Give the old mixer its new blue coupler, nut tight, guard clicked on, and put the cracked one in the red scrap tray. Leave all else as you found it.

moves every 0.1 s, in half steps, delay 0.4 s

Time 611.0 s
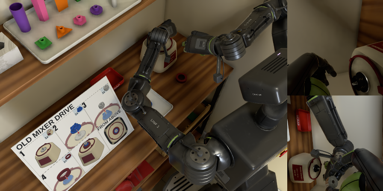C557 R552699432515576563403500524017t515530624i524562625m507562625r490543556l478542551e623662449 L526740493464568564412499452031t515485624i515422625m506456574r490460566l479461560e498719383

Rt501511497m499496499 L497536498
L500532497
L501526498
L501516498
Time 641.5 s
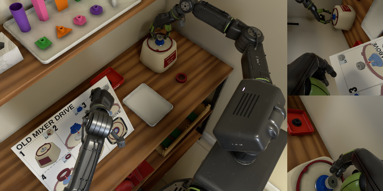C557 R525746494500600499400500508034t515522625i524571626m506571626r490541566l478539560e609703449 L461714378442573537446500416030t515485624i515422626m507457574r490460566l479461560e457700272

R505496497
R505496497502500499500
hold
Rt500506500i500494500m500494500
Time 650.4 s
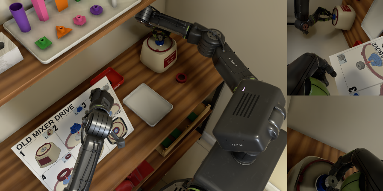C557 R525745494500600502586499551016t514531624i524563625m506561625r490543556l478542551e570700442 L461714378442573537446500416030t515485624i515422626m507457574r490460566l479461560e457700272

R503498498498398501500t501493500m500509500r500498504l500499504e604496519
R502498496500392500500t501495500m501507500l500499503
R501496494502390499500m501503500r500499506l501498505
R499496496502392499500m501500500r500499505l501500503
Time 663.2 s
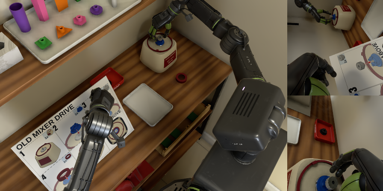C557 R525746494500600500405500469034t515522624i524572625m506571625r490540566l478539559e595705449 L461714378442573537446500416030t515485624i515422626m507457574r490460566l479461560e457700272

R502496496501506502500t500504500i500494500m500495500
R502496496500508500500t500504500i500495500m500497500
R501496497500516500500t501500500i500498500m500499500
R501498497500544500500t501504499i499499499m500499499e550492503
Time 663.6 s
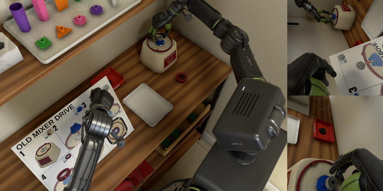C557 R524746494500600500404500471027t515525624i524568626m506566625r490540566l478539559e595705449 L461714378442573536446500416030t515485624i515422626m507457574r490460566l479461560e457700272

R501496497500574500500t501510497i499496498m500497498r500500497l501500498
R501496494500584500500t502517495i499493497m500494497
R501494494498582501500i499493498r500500497l501501497
R499494496499582503500i498492498m500493498r500500497
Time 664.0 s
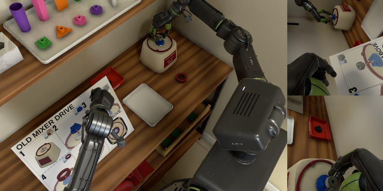C557 R525746495500600500401500483021t515527625i524563626m506563625r490540566l478539559e599706449 L461714378442573536446500416030t515485624i515422626m507457574r490460566l479461560e457700272

R498494497498584501500l501500498
R499494496498586501500r500500497l500500498e487502502 Le499498503
R499496496498590501500r500500497l500500498
R499496496498598501500
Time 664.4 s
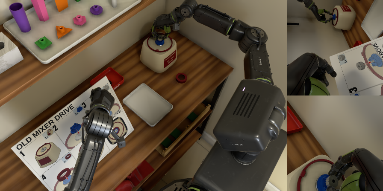C557 R525746494501600500410501543017t514531623i524563625m506563624r490540563l479540557e613703449 L461714378442573536446500416030t515485624i515422626m507457574r490460566l479461560e457700272

R499496496499606498500r500501497l500501498
R499496496499608498500
R499496496497608499500e397486494 Le499502503
R499498496497608499500r500501499l500501498
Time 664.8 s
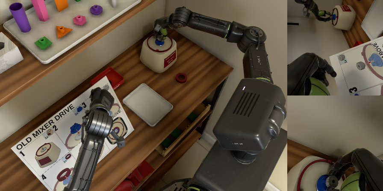C557 R525746494499600500456500590017t514531624i523562625m507562624r490540559l479540554e611703449 L461714378442573536446500416030t515485624i515422626m507457574r490460566l479461560e457700272

R499498496499604498500
R501498494496596498500
R501498494496582498500t505514496m499494497r499501499
R501498494497550499500
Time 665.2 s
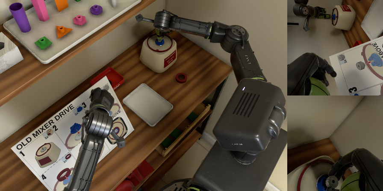C557 R525746494499600500535500594017t514530624i523562625m507562624r490541557l478541552e594702449 L461714378442573536446500416030t515485624i515422626m507457574r490460566l479461560e457700272

hold
hold
hold
Rt503509498i499495498m500497499r500501500
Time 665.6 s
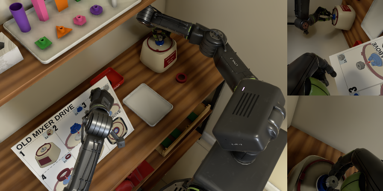C557 R525746494500600501585500553017t514531624i523562625m506562624r490542556l478542551e572702443 L461714378442573536446500416030t515485624i515422626m507457574r490460566l478461560e457700272

hold
R501498494500502500500t502509498
hold
R501498494
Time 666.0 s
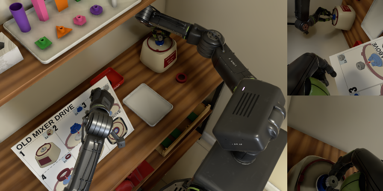C557 R525746494500600500586500551017t515530624i523562625m506562624r490542556l478542551e570702442 L461714378442573537446500416030t515485624i515422626m507457574r490460566l479461560e457700272

hold
Ri499493498
Rt501511497i499492498m500495498
R502496496500498500500t500505499i500496499m500497499
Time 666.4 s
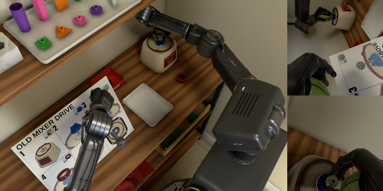C557 R525746494500600500587500550017t515530624i523563625m506562624r490543556l478542551e569702442 L461714378442573537446500416030t515485624i515422626m507457574r490460566l479461560e457700272

R502496496500496500500t500499500i499500500m500500501
R502496496500476500500t500498500i500502500m500502500e526494509
R502496496500440500500t500496500i499504500m500504500
R502496496500416500500t500494500i500506500m500507500r500499502l500499501
R502498499501402502500t499494500i500506500m501508500r500500504l501497503
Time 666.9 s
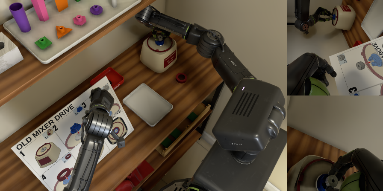C557 R525746494500600500586500550017t516531624i524563625m506562624r490543556l478542551e570702442 L461714378442573537446500416030t515485624i515422626m507457574r490460566l479461560e457700272

R502498499501396502500i500503500m501505500r500499503l500499504e604496515
R502496499503394501500i500501500r500498506l500499503
R502496499503392501500m500500501l501500506
R502496499500392500500r500500503
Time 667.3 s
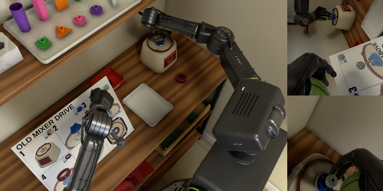C557 R525746494500600500560500580026t516526624i523568625m506566625r490543556l478542551e582701447 L461714378442573537446500416030t515485624i515422626m507457574r490460566l479461560e457700272

R500496500501398502500r500500502
R500496500501406502500r500500502l500500501
R500496500501414502500
R500496500501416502500e503504501
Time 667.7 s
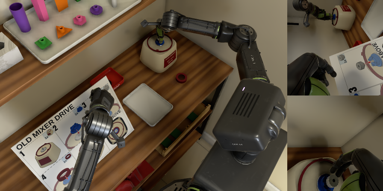C557 R525746494501600500483500599034t515523624i523571625m506571625r490540563l478540556e604702449 L461714378442573537446500416030t515485624i515422626m507457574r490460566l479461560e457700272

R500498500501416502500r500500501
R500496500501418502500
R502498499500416500500
R502498499502416499500
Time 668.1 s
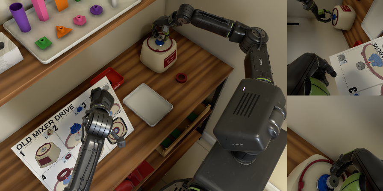C557 R525746494501600500421501562034t515522624i523571625m506571626r490540565l479539559e614704448 L461714378442573537446500416030t515485624i515422626m507457574r490460566l479461560e457700272

R499498496502426499500
R498498494500458500500
hold
hold
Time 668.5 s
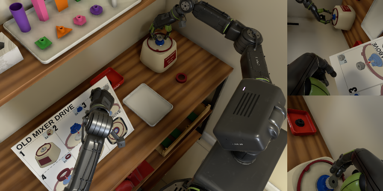C557 R525746494500600500400500503034t515522624i523571625m506571626r490540566l479539559e607705449 L461714378442573537446500416030t515485624i515422626m507457574r490460566l479461560e457700272

hold
hold
hold
R499496498
